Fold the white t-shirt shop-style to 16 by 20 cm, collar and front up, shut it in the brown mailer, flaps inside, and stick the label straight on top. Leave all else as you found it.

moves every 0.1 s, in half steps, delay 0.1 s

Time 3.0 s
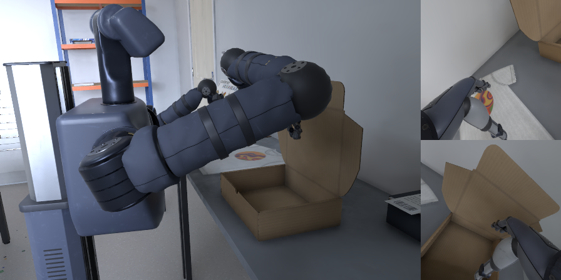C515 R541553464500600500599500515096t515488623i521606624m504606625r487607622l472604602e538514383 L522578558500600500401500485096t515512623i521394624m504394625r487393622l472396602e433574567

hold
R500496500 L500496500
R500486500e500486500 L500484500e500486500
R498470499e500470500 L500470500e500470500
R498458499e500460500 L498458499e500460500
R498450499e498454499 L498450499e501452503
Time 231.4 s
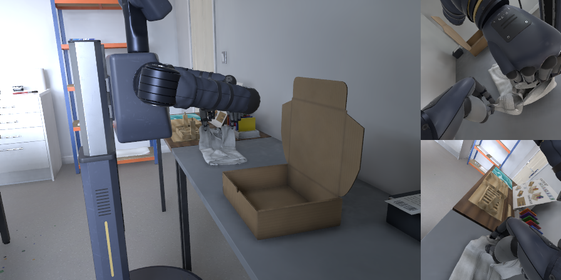C515 R490580619500600499482501598000t514541623i517556624m507545562r490543556l478542551e528537522 L522581625500600500482500598000t509459622i516445624m507455563r490457556l478458551e445519660

R478500512500494500500 L475500520499494502500 B500500488
R479498510501494498500 L479498518500494500500 B500500491
R483500508 L481498514500494500500 B500500494
R487500509500496500500 L486500510500496500500
R491500506 L489500510500498500500
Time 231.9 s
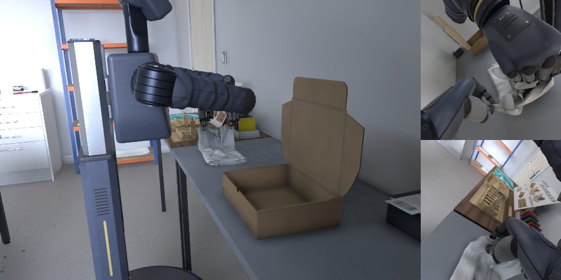C515 R488581620501600499480501598000t514541623i517556624m507545562r490543556l478542551e525537523 L520581627500600500480500598000t509459622i516445624m507455563r490457556l478458551e442519661

R492498505 L491500506500498500500
R493500503500498500500 L493500503
hold
hold
hold
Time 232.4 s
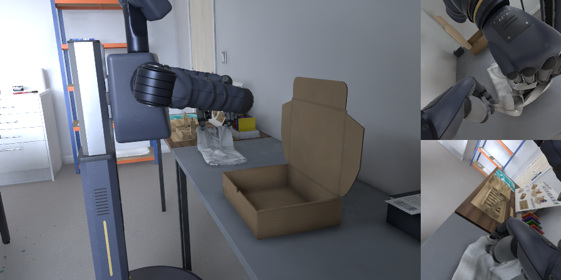C515 R487581621500600499478501598000t514541623i517556624m507545562r490543556l478542551e524537524 L518581628500600500479500598000t509459622i517445624m507455563r490457556l478458551e440519661

R502492494 L502492494
R502482485 L502482485500498500500
R504472479500498500500e520474484 L502474478
R506468473e525462480 L503468473500498500500
R507466471502498501500e523464482 L504466472500498500500
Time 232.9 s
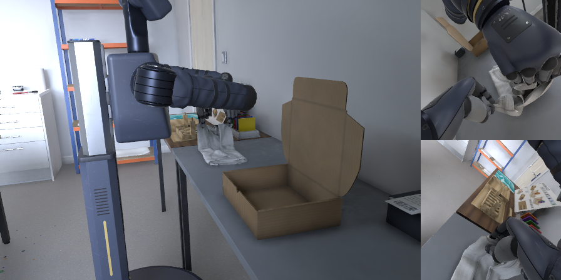C515 R487575616500600499477501597000t514541623i517556624m507545562r490543556l478542551e527532521 L519576624500600500477500597000t509458622i517445624m507455563r490457556l478458551e440518661

R506466473502496501500e522476476 L505466470500498500500
R506464473e519466481 L505466470500498500500
R506466473e519454481 L504466472
R505468470e517464477 L503470469500498500500
R506472468e518478476 L504472467
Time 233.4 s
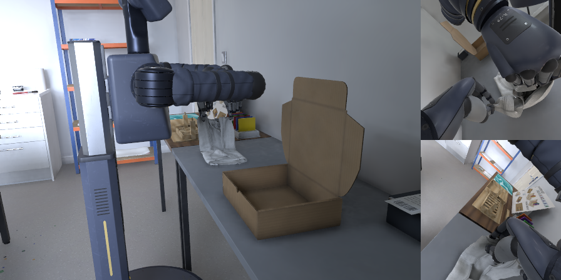C515 R489566609500600500476500597000t514541623i517556624m507545562r490543556l478542551e533522515 L520566616500600500475500597000t509458622i517445624m507455563r490457556l478458551e442515661

R507478467e518474471 L505478465
R507488467e515468472 L505486465e507498500
R508500469e514476474 L508500465e513494499
R507520467 L506520464
R508526465 L508526465
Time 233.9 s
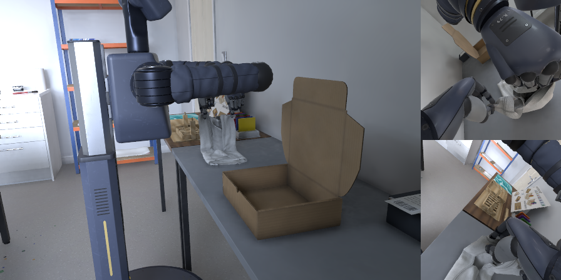C515 R491565600500600500476500597000t514541623i517556624m507545562r490543556l478542551e538517507 L521565606500600500475500597000t509458622i517445624m507455563r490457556l478458551e446514660

R508528465 L507526467
R509528468e512528470 L506528468
R506530468e510530473 L506530468
R508530469e508524472 L506530468e518506495
R509530470 L507530471e519502496
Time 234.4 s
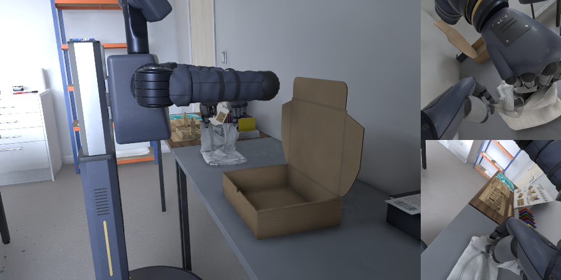C515 R493573591500600500476500597000t514541623i517556624m507545562r490543556l478542551e541524498 L523573597500600500475500597000t509458622i517445624m507455563r490457556l478458551e452517659

R508532469 L508530469e523500493
R508532469 L506534468e522510495
R507530471 L508530469e523510493
R507530471 L506530473
R506526475 L505524477
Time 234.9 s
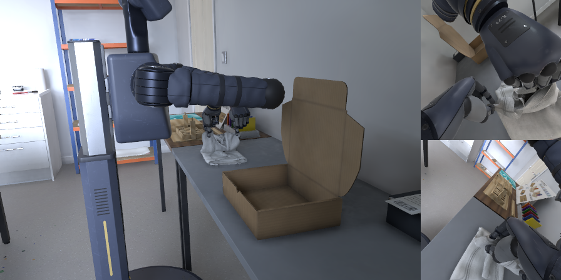C515 R495582582500600500476500597000t514541623i517556624m507545562r490543556l478542551e543529490 L525582589500600500475500597000t509458622i517445624m507455563r490457556l478458551e459519656

R505518482 L503518481
L502510489
R501502498
hold
hold
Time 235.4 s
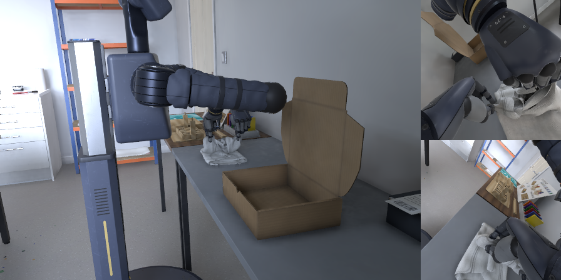C515 R496584580500600500476500597000t514541623i517556624m507545562r490543556l478542551e543531487 L526585586500600500475500597000t509458622i517445624m507455563r490457556l478458551e461520656

R498500499
R499502497 L499500497
R502506494 L500506493500502500500
R506512490 L501512487
R510518485500502500500 L504516479500502500500
R510522480500504500500 L504520474500504500500
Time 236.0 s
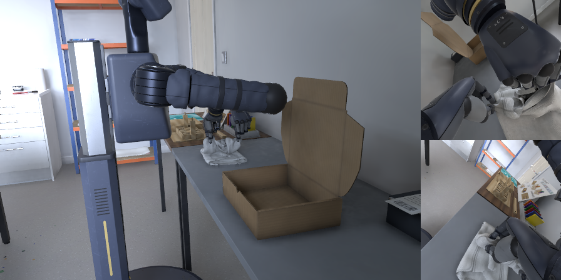C515 R497586578500600500476500597000t514541623i517556624m507545562r490543556l478542551e543532485 L526586584500600500476500597000t509458622i517445624m507455563r490457556l478458551e463521655

R511522479500504500500 L504522474500504500500
R510520480500504500500 L504522474498504499500
R510522480 L504522474498504499500
R510524480500502500500 L504524474
R509526482 L503524476501502498500
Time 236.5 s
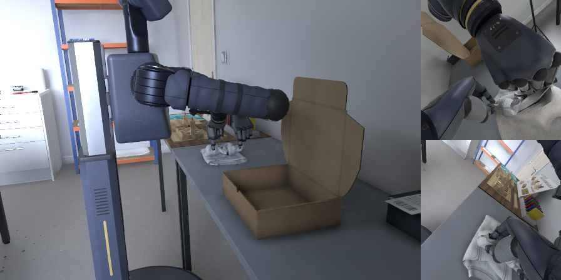C515 R500592573500600500479500598000t514541623i517556624m507545562r490543556l478542551e543536478 L527593577500600499480501598000t509458622i517445624m507455563r490457556l478458551e469524652

R506526483 L504524479e523504486
R505522484 L504520483500500500500
R502514489 L503512488
R500506496 L500506496
hold
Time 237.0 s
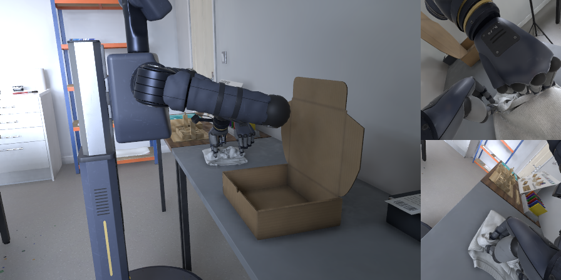C515 R501598569500600500480500598000t514541623i517556624m507545562r490543556l478542551e543539475 L528598572500600500481500598000t509458622i517445624m507455563r490457556l478458551e473525649

L500500500
hold
hold
R500500500500502500500
R501500498t504525488i505475487m500500502r500500501l500499501 L499500497t507483493i502516493m500500501r500501501l500500501
R500500496t502508497i501491496m500500504r500499502l500500503 L502500494t506497499i500504498m500500502r500501502
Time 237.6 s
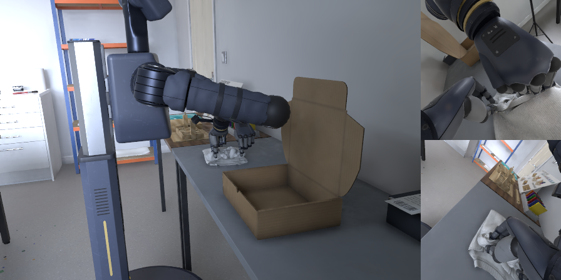C515 R501598569500600500481500598000t514540623i516556624m507545563r490543556l478542551e543539474 L528598572500600500480500598000t509459622i516445624m507455563r490457556l478458551e473525649

R501500491t501495501i499502500m500497507r500496506l501498506 L501500491502500501500t506507502i499495501m499500506r500502505l501502505
R502500489t501483501i499514501m500499505r500498505l500498504 L502500489t506518502i499485502m499501509r500502508l500502504
R502502489t501489501i499508501m500500503r500499504l500499502 L502500489t505512502i499491502l500501503
R503502488t500487501i499512501m500500502r500500502l500500502 L502502489t501513500i499489500m500500505r500500504l500500502
R502502485t500493500m500500502r500500502 L501502487t500506500i500494500r500500502
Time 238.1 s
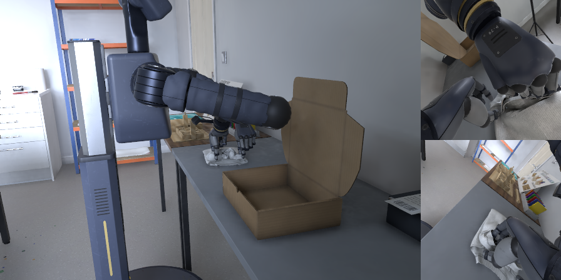C515 R502598566500600500480500598014t515526624i515567626m507543570r490540563l478540557e543539471 L529598569500600500480500598015t516474625i515433626m506456573r490460565l478460556e475525648

R502502482t500496500i500505500m500500502r500500502 L504502483i500496500l500500502
R504502479m500500502r500500502l501500501 L504502479
R505502477m499500502r500500502 L505502477l500500502
R504500479m499500502e502488482 L505500477l501501502
R504498479l500499501e502486482 L504498479
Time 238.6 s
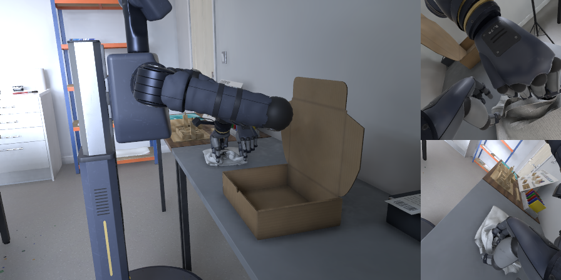C515 R503599561500600500480500598020t515522624i515572626m506543573r490540566l479540559e543538466 L530599564500600501480499598021t515478624i515429626m506456574r490460566l478461559e479526645

R503494481t500498500i500501500e499492483 L503494481t500501500i500498500
R502484485 L501484487
R502474494t500497500i499503500 L502474494t500503500i500497500
R500462504 L498462503
R496454514i500502500 L496454514e484476514
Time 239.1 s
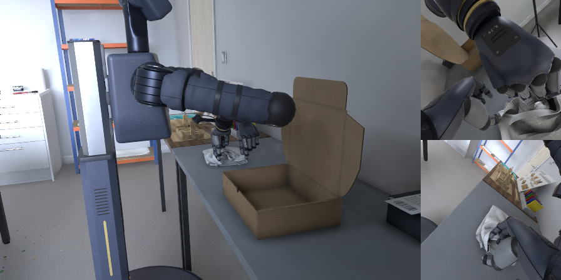C515 R503593558500600500480500598025t515519624i515575626m506543574r490540566l479539560e544534463 L530593561500600500480499598025t515481624i515426626m506456574r490460566l479461560e481523644

R494456525 L496456526e480472516
R493466529 L494464527
R497480519 L495480518
hold
hold
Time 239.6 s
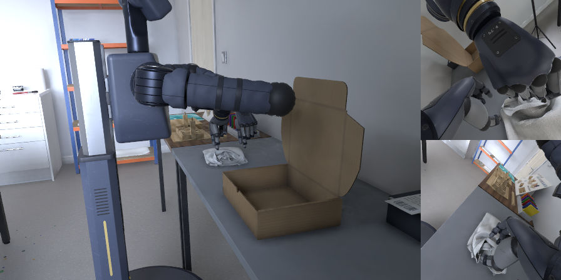C515 R502585563500600500480500598025t515519624i515575626m506543574r490540566l479539560e545530469 L529585566500600500480500598026t515481624i515425626m506456574r490460566l479461560e476519648

hold
L500500500
R498500499500502500500i500499500 L499500502500502500500
R497500501498508499500 L502500501500508500500
R496500500498514499500t501502500i500498500 L506500502500514500500t500499500i500501500
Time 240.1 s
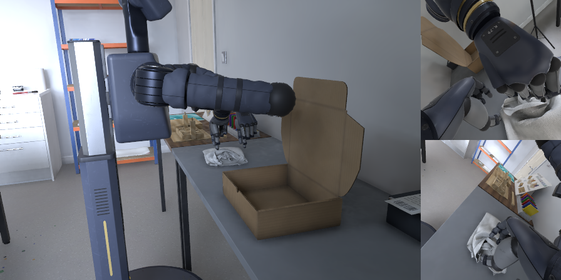C515 R502585563500600500483500599025t515519624i515575626m506543574r490540566l479539560e545530469 L529585566500600500483500599026t515481624i515425626m506456574r490460566l479461560e477519647

R494500498500520500500t501501500i500499500 L508500503498522499500
R491500499500526500500t500501500i500498500 L508498503498528499500t500498500i500502500
R493498500500528500500i500499500 L508498503500532500500t500499500i500501500
R493498500500528500500i500499500 L508500505500532500500i500501500
R492500497500528500500t500501500 L508500505500532500500
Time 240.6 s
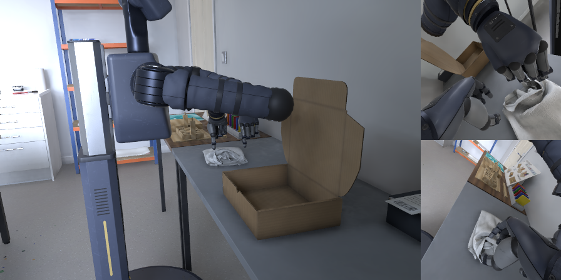C515 R500585563500600500507500600023t515520624i515573626m506543574r490540566l479539560e544534471 L532585567500600500510500600023t515480624i516427626m506456574r490460566l479461560e481523644

R491500499500528500500t500499500 L510500504500530500500t500499500i500501500e525502480
R491500499500528500500t500505499i500494499l500500499 L510500504500530500500i499501500
R491500499501528498500t500502500i500498500l501500500 L507500504500530500500
R496504500501528498500t500506499i500494499r500500499e496512526 L501502503502532501500
R500506500498528499500t500499500i499501500r500500501 L497506501502532501500i500502500
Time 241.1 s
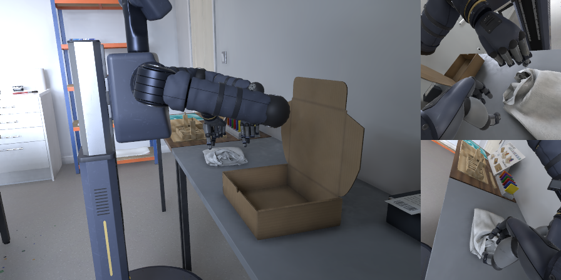C515 R498586563500600500534500594018t515524624i516570625m506543574r490540566l479539559e543539477 L534585568500600499539500592022t516479624i515427626m506456574r490460566l479461560e487525639

R503508502498528499500r500500501 L496508500500530500500t499499500i500501500
R505510503500528500500t500498501 L494510498500530500500i500502500
R503510502500528500500 L493510500500530500500t500498500i500501500e515500484
R503510502500528500500i500499500r500500499 L491510499500532500500t500499500i500502500e515496484
R505510503500526500500t500501500 L491510499501532498500t500499500i500501500
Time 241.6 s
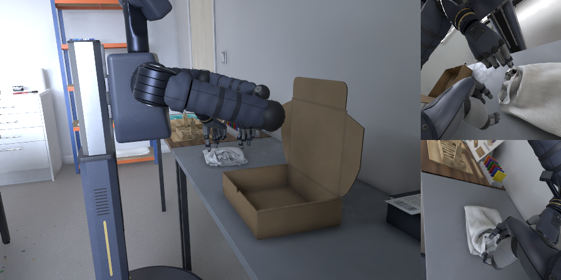C515 R499588563500600500558500581020t515522624i515571625m506543574r490540566l479539560e541544483 L532588568500600499564501577020t515478624i515429626m506456574r490460566l479461560e492526634

R506512502498526499500t500502500 L491510499502532501500t500499500
R505510503498528499500t500501500 L491510499502530501500
R503510502500528500500 L492510497500530500500
R503506502501522498500 L494508498500526500500
R502506501500516500500 L496504500500518500500
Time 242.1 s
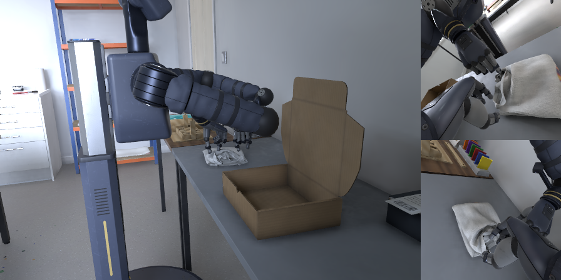C515 R501591564500600500576500565018t515524624i515570625m506543574r490540566l479539560e537549489 L530591568500600499583500555019t515477625i515430626m506456574r490460566l479461560e495527629

R500504500500508500500 L497502501500508500500
hold
hold
R502510501 L499512494502500501500i500502500
R502520501e498502499 L498522489t500494499i500507499m500500499r500500499l500500499
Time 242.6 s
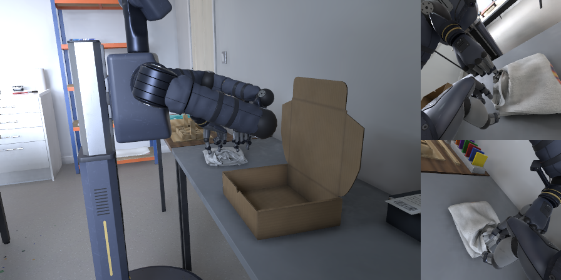C515 R501592564500600500579500562018t515524624i515570625m506543574r490540566l479539560e537550490 L529592568500600500585500552019t515477625i515430626m506456574r490460566l479461560e496528628

R503524499e497504498 L496526491t500496500i500503500m500501500r499500500
R501524498e498506496 L499526494501502498500t501492498i501508498m500500499r500500499
R500524500 L499526497t500500501i500499500m500500501r500500501
R500522500 L498524499t500502500
R500514500 L500516500t499503501
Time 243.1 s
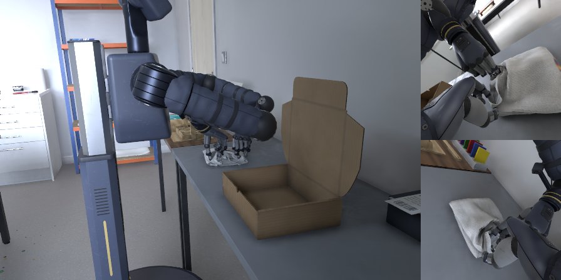C515 R501599564500600500578500562018t515524624i515570625m506543574r490540566l479539560e536552488 L529599566500600500586500551012t515472624i515434625m506457574r490460566l479461559e497532626

hold
hold
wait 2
Rt500503500i500498500 Lt500497500i500501500
Rt501516496i502485496m500500498r500501498l500501498 Lt501489498i501508498m500500498r500500499
Rt503529490i504473490m501500497r500500497l500500497 Lt500497500i500501500m500500499r499500500
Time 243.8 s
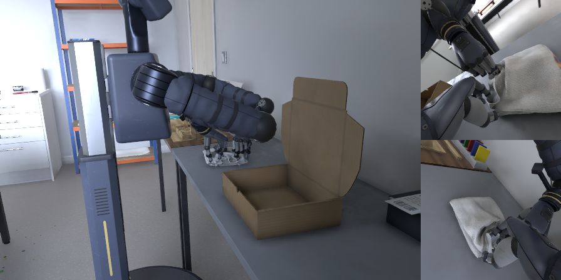C515 R501599564500600500578500562010t515529624i516565624m506543573r490540565l479539559e536553488 L529600566500600500586500551008t515469624i516436625m506457574r490460566l479461559e497532626

Rt503530488i504471488m501500497r500500497 Lt501490497i501508498m500500499r500500498l500499499
Rt502521491i503481492m500500497r500500497l500500497 Lt499502501i499501501m500500501r500499500l500500501
Rm500500497r500500497 Lt500494498i500505498m500500499r500500499l501500500
Rm500500497r500500497l501501498 Lt501486495i502513495m500500497r500500497l501499498
Rt502517493i502485493m500500497r500500497l501501498 Lt502481493i503517494l501500497
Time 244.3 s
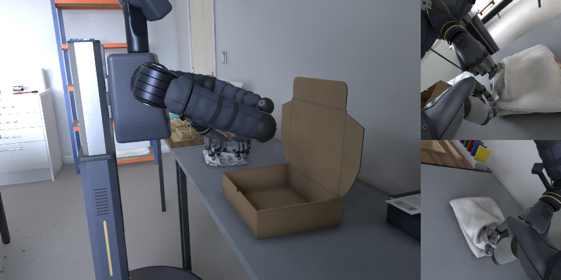C515 R501599564500600500578500562000t516540621i517554622m507543568r490540560l479540555e536553488 L529600566500600500586500551000t516460622i517445622m506457572r490460564l479461558e497532626

Rt502515494i502486494m500500497l500501498 Lt502484493i503514494m500500497r500500497l501500497
Rt502515495i503487495m500500497r500501497l500500498 Lt502483493i503515494m500500497r500500497l500500498
Rt503522491i504480491l500501498 Lt501481492i502516493m500500497l500500498
Rt503526488i504476488m500501498 Lt501481492m500500497r500500497l500500498
Rt503527486i504474486r499501499l500501499 Li503517493m500500497l500499498
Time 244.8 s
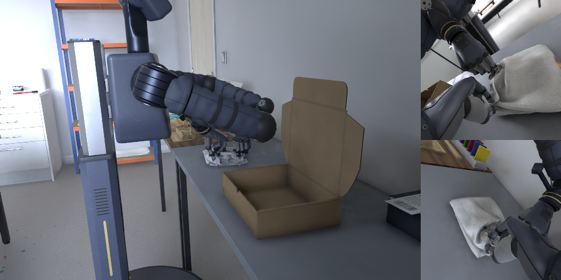C515 R501599564500600500578500562000t516541622i517554623m507544564r491541557l479541551e536553488 L529600566500600500586500551000t516460622i516445623m507456567r490460560l479461554e497532626

Rm500501499 Lt502480492m500500497r500499497l500499498
Rt504528486i505474486m500501499r499502499 Lm500500497l500499498
Lt501479491i502518491m500499498
Ri505473485 Lt501479491i501519491r500499499l500499499
Rt504529485 Lm500499499l500499499
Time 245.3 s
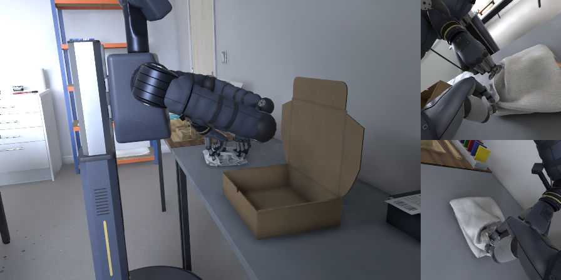C515 R501599564500600500578500562000t516541623i517554623m507545562r490543556l478542551e536553488 L529600566500600500586500551000t516459623i517445624m507456563r490459557l478459552e497532626

Lr499499499
Lr499498499
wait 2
R496492502 L500490504e501488503
R494484506 L501480510500498500500
R489474510 L502472515
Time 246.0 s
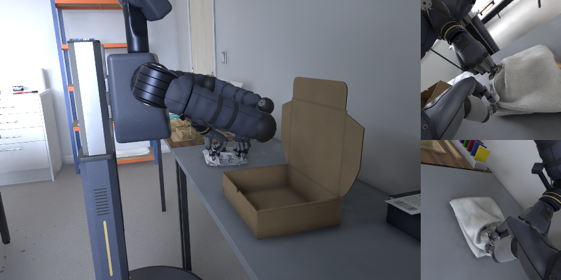C515 R501598564500600500578500562000t516541623i517554624m507545562r490543556l478542551e536552489 L529598567500600501586500551000t517459623i518445624m507455563r490457556l478458551e496530627

R487470513 L502468520
R487470517497498501500 L501466524
R490470520497496501500 L500468526
R489470521500496500500 L501470529
R489472521500496500500 L501472529
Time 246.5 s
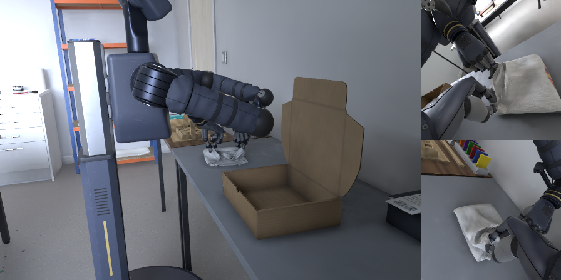C515 R498590569500600499577501563000t516541623i517554624m507545562r490543556l478542551e535549497 L529590573500600500585500552000t517459623i518445624m507455563r490457556l478458551e493526632

R488472523500494500500 L501472529e491478514
R488472523500494500500e498480525 L501472529
R489472524502494501500 L500470531
R489472524502494501500 L500472531
R488474526500496500500 L497474531
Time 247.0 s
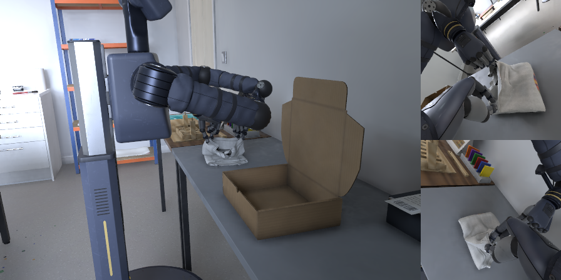C515 R495582575500600500574501567000t516541623i517554624m507545562r490543556l478542551e534545503 L530582582500600500585500552000t517459623i518445624m507455563r490457556l478458551e490521636

R490474527500496500500e499468528 L497472531
R493478522e502460523 L497476524
R493482515500498500500e501470517 L498484518
R496490507e498486511 L500492507
Re501494503
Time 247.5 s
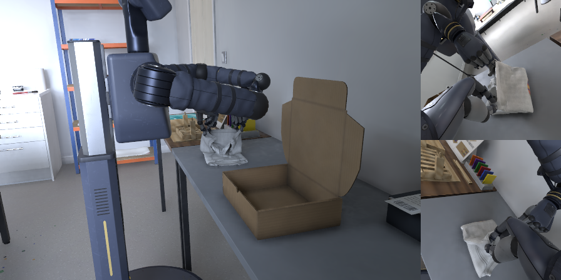C515 R492576581500600499572501570000t516541623i517554624m507545562r490543556l478542551e534538509 L529576588500600500585500552000t517459623i518445624m507455563r490457556l478458551e487519639

hold
L500500500
hold
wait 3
R497492508501496498500 L498492506
R496484517501492498500e501472510 L496486514499502502500
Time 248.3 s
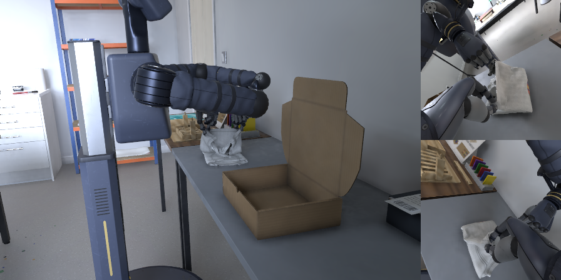C515 R492576582500600500571500570000t516541623i517554624m507545562r490543556l478542551e534537510 L529575589500600500585500552000t517459623i518445624m507455563r490457556l478458551e487518639

R494478525500490500500e503454514 L493478522
R493474529500488500500e500460514 L494474527500504500500
R491470532500486500500e494476517 L494472527500506500500
R491470532502486501500e494464517 L494472527500504500500
R492472531502488501500e495452516 L493472529500502500500
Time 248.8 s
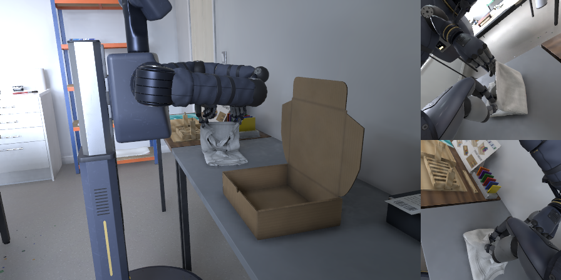C515 R490569590500600500562500578000t516541623i517554624m507545562r490543556l478542551e533527514 L527568596500600500587500549000t517459623i518445624m507455563r490457556l478458551e484515642

R493472533500488500500e496458514 L493472529500504500500
R493472533500488500500e492460516 L494472532
R495472535502492501500e489458517 L495474535e493496507
R495472535503494499500e487464517 L495472535e484480511
R494476532501494498500e488468516 L494476532e488474507
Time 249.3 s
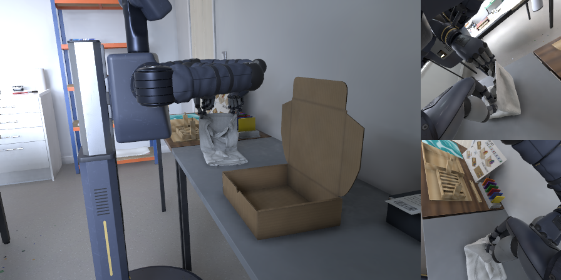C515 R489561600500600500555500583000t516541623i517554624m507545562r490543556l478542551e530515519 L526561605500600499588501547000t517459623i518445624m507455563r490457556l478458551e479512645

R495486518502496501500e493480507 L497486519502500501500e491478504
R501498503504498500500 L501500503504500500500e502486497
R504514483506500502500 L504514483508500503500e514496490
R505524470508502503500 L505522470509500501500e517502487
R506528464511504502500 L504528464509500501500e521508485
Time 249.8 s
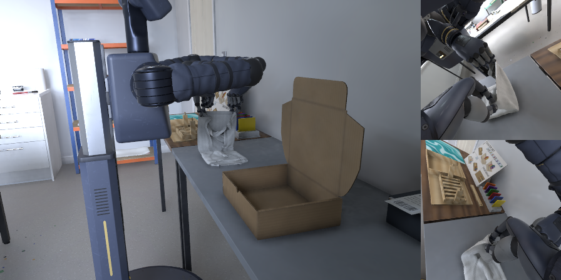C515 R489562599499600504554497584000t516541623i517554624m507545562r490543556l478542551e532515517 L526562605499600504588499547000t517459623i518445624m507455563r490457556l478458551e481509644

R505530465509506501500 L505530465509500501500e522510483
R504532467506506502500 L505532465507500500500e523508482
R504532467508506503500e517540470 L504532467507500500500
R506532468508506503500e511562471 L503530469509500501500
R506532468506506502500e507572471 L504530467508500503500
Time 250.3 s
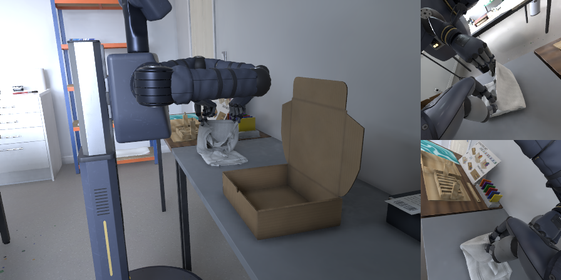C515 R490571590498599513559491580000t516541623i517554624m507545562r490543556l478542551e536525509 L527571596498599512588496547000t517459623i518445624m507455563r490457556l478458551e487511639

R504532467508506503500e504570467 L506530468506500502500
R503532469508506503500e501570465 L505532470507500500500
R505532470508506503500e499568461 L503532469509500501500
R504532467508506503500e501548461 L504532467509500501500
R504532467509506501500e503534462 L504532467509500501500
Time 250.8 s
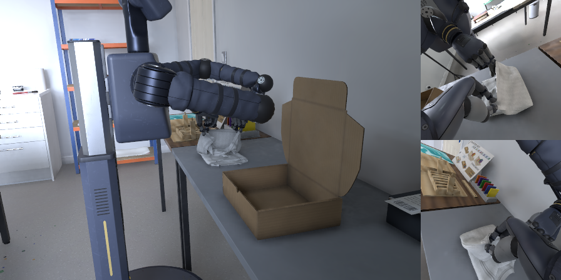C515 R492579582497598520564486576000t516541623i517554624m507545562r490543556l478542551e537543498 L528579587497598520588494547000t517459623i518445624m507455563r490457556l478458551e494515632

R506532468509506501500 L504530467509500501500
R503532469510508504500 L506530468509500501500
R503532469510508504500 L504532467509500501500
R506532468510508504500 L504532467509500501500
R506532468510508504500 L505530470509500501500
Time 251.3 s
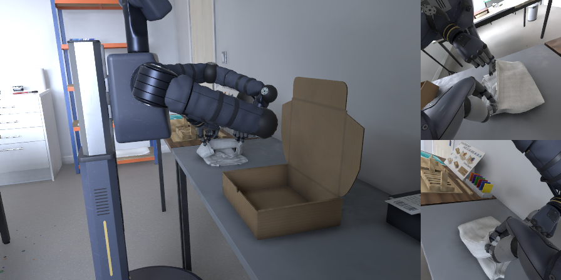C515 R493588573496595530569481570000t516541623i517554624m507545562r490543556l478542551e537551486 L530588579495596529588490546000t517459623i518446624m507455563r490457556l478458551e500519623

R504526474508506503500 L504526474509500501500t501478490
R502518482505504503500e500510474 L502518482507500500500
R501510491 L499510490
hold
hold
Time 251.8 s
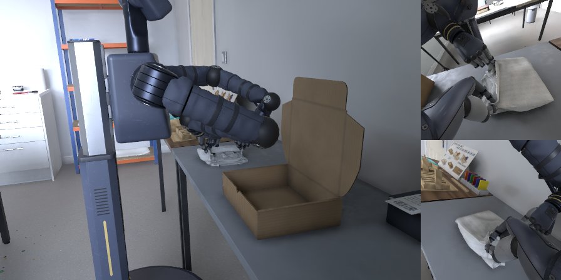C515 R494593569495594534572480566000t516541623i517554624m507545562r490543556l478542551e537555480 L530593574495594534588488546000t517459623i518446624m507455563r490457556l478458551e503522618

L500498500
hold
R500504496502502501500 L503502499501504503500
R505510489506504506500 L503510499505508508500
R507514485508504510500 L504514498507510512500e518508464
R508514484508506510500 L507514497507510512500
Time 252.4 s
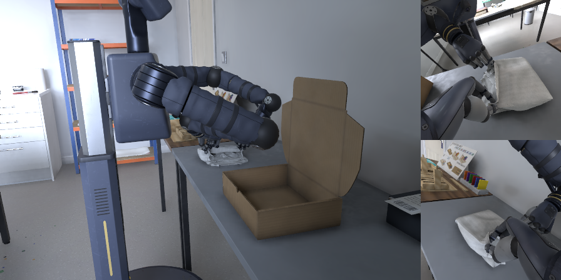C515 R494594568493593536574480565000t516541623i517554624m507545562r490543556l478542551e536556475 L530594575492593536590491542000t517459623i518446624m507455563r490457556l478458551e505523613

R508514484506506509500 L507514497505510510500
R506516487505504508500 L504516498505508508500
R505518489 L501516498504506505500
R505518489 L502516497
R503514492 L502514497
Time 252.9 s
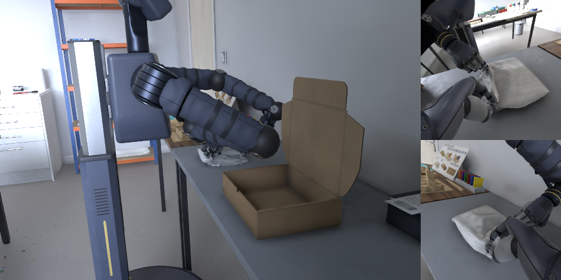C515 R496598564489591540577482561000t516541623i517554624m507545562r490543556l478542551e535559467 L532598574488591540594497535000t517459623i518446624m507455563r490457556l478458551e508527607

hold
hold
hold
R500500500t503526487i504475487m500500501r500500501l500500501 Lt501481492i502517493m500500501r500500501l500500501
Rt502513495i502487495m500498503r500498503l501499503 Lt500491496i500509497m500501505r500501502
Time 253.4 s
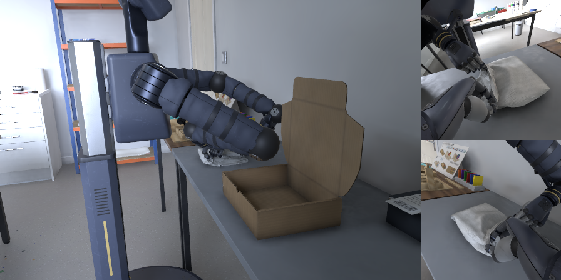C515 R496600564489591540577482561000t516541623i517554624m507545563r490543556l478542551e534559466 L532599574488591540594497535000t518459623i522446624m507455563r490457556l478458551e508527606

Rt500496501i499503501m500498509r501497506l501498507 Lt498505500i494496500m500502508r500502505l501502504
Rt499490502i498509502m500499506r500500506l500499504 Lt500512502i491488502m500500506r500502508l501503507
Rt499489502i497510502m500500504r500500506l500499502 Lt503513503i495489502m500500506l501502506
Rt500492501i499507501m500500502r500500504l500500502 Lt500507501i497494501m500500502r500501505
Rt500498500i499502500m500500502 Lt500502500i499499500m500500502r500500502l500500502
